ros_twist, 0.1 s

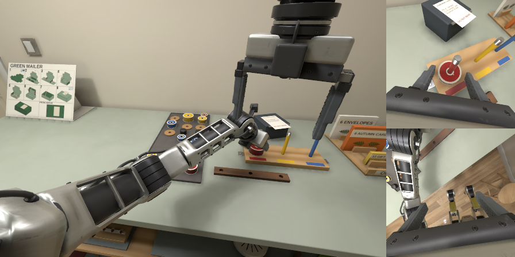R 398 64 321, 0 0 -100, 0 -100 0, 110. L 705 123 66, 68 -18 -71, -26 -97 0, 68. Base. Head 31 31. Camera 117 47 453, 74 44 -51, 52 -86 0

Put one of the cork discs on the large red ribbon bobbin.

right_twist: {linear: {x: 0.000, y: 0.000, z: 0.000}, angular: {x: 0.00, y: 0.00, z: 0.00}}
right_gripper: {position: 0.110}
left_twist: {linear: {x: -0.094, y: 0.037, z: 0.171}, angular: {x: 0.01, y: -0.03, z: 0.00}}
left_gripper: {position: 0.059}
cmd_vel: {linear: {x: 0.000, y: 0.000}, angular: {z: 0.00}}
head: {pan: 0.00, tilt: 0.00}
